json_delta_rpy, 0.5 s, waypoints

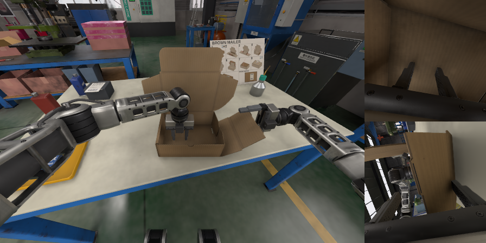R 485 -238 110, 0 98 -18, 0 -18 -98, 109. L 483 10 15, 1 0 -100, 1 -100 0, 45. Base. Head 0 43. Camera 120 -1 448, 73 0 -68, 0 -100 0

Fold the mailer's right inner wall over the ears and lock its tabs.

{"right": {"position": {"x": 1.1, "y": 60.1, "z": 16.9}, "rotation": {"roll": 13.7, "pitch": 0.2, "yaw": 0.3}, "grip": 1.00}, "left": {"position": {"x": -0.1, "y": -0.8, "z": -13.9}, "rotation": {"roll": -0.1, "pitch": 0.2, "yaw": -0.1}, "grip": 0.42}, "base": {"forward": 0.0, "left": 0.1, "turn_left": 0.1}, "head": {"pan": 0.1, "tilt": -0.1}}
